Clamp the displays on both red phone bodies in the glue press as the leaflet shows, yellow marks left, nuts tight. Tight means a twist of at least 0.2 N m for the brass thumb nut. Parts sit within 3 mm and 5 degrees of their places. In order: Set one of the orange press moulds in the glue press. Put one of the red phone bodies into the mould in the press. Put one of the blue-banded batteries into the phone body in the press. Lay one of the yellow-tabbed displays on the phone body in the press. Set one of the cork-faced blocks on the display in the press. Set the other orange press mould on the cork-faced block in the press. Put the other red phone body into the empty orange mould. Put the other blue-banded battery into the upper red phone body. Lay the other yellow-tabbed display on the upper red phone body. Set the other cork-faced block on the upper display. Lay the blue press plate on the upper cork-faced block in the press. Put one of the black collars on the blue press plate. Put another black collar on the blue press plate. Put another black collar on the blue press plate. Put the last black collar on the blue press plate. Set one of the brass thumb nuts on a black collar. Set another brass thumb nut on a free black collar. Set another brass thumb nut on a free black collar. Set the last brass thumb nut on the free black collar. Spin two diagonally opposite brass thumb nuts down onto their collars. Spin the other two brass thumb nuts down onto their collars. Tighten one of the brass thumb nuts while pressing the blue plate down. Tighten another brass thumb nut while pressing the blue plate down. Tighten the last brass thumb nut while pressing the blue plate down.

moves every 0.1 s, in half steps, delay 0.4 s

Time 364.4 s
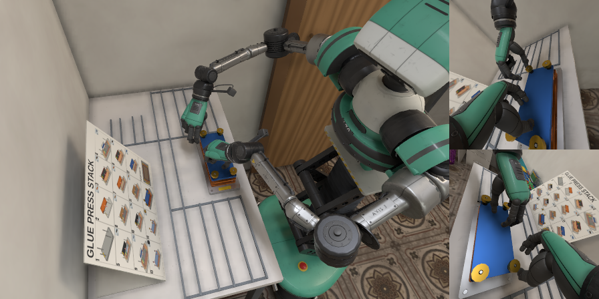C551 R487716441500600499463499407036t509522623i523573626m506573625r490540566l478539560e559667515 L505718412493600506574509434038t515480624i524427625m506427626r490460566l479461559e566661318

R502502478t504505500
R494502476t503507500
R486500477t501509499
R479500484t499510499
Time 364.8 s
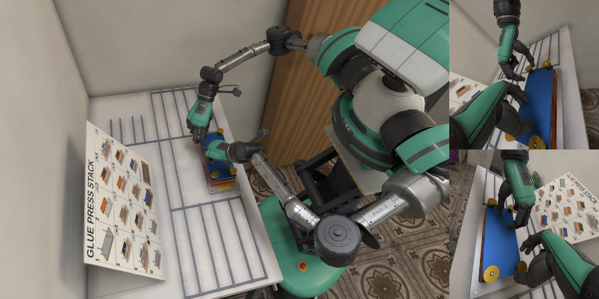C551 R491716440501600499463499407043t514515625i523573626m506573625r490540566l478539560e561665517 L505718412493600506574510434037t515480624i524427625m506427626r490460566l479461559e566661318

R473500493t496510499
R469500504t494508499 Lt502498501
R469500512t491504499 L498520500
R477502522t490499500 Lt502499501
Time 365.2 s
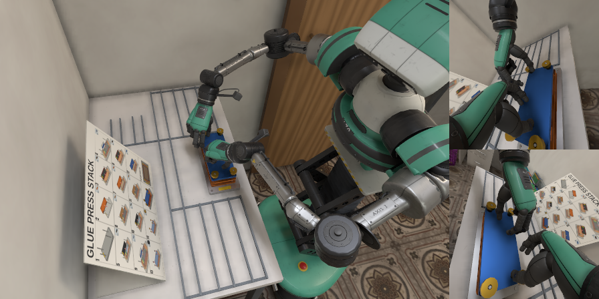C551 R492717435501600499463500407044t520515625i523573626m506573625r490540566l478539560e559667515 L505718412493600506574510434037t514479624i524427625m506427626r490460566l479461559e566661318

R487504526t492495500
R495504527t494492501
R503504527t497490501 L500520502
R512504521t500488502
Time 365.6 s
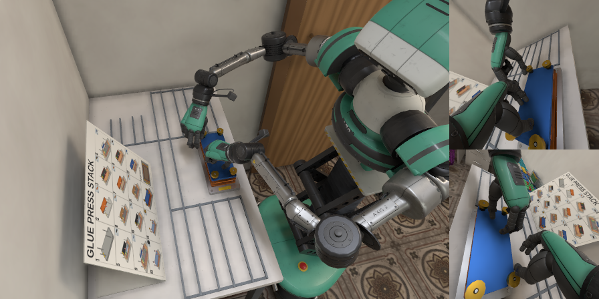C551 R487716435501600499463499407029t518529623i523573626m506573625r490540566l478539560e557669512 L505718412493600507574510434037t515479625i524427625m506427626r490460566l479461559e567661318

R519504516t502489502 Lt501499500
R523506519t505491502 L500518500
R520506520500494500500t507495501
R509502516500458500500t504501500
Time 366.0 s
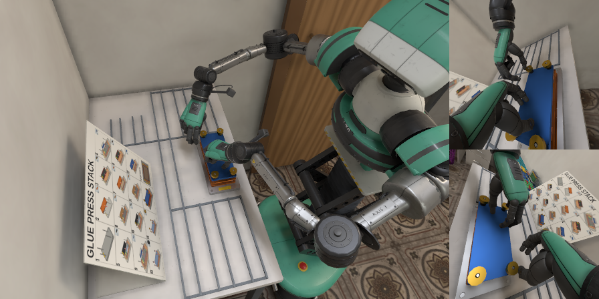C551 R486716440500600499463499407032t509526623i523573626m506573625r490540566l478539560e558667514 L505718412493600507574509434037t515479625i524427625m506427626r490460566l479461559e566661318

R500502508502418498500t502504500
R496502499500396500500e439522435 Lt502499500
R496502497500392500500t500503500 L498520500
R496500499500392498500 L500520500
